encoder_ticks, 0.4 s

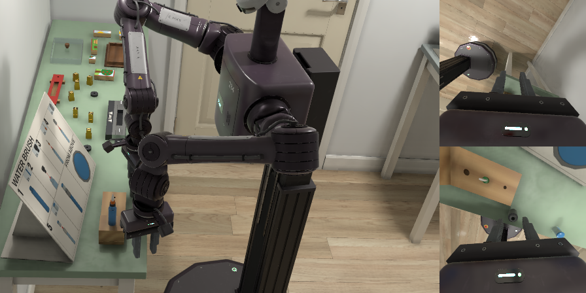R joints 108 18 -125 117 -57 2 -11, 366 -63 64, 0 0 -100, 26 -97 0, 42. L joints -22 124 19 114 -70 25 51, 418 367 221, 0 0 -100, 98 18 0, 30. Torso joints 745. Base. Camera 645 1352 1298, -28 -75 -60, -96 26 12
3276,2257,626,3382,1403,2076,1928,42,1802,3454,2259,3350,1250,2333,2628,30,745,0,0,2048

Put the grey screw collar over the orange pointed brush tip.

3229,2240,601,3347,1426,2040,1910,42,1802,3454,2259,3351,1250,2333,2628,30,745,0,0,2048
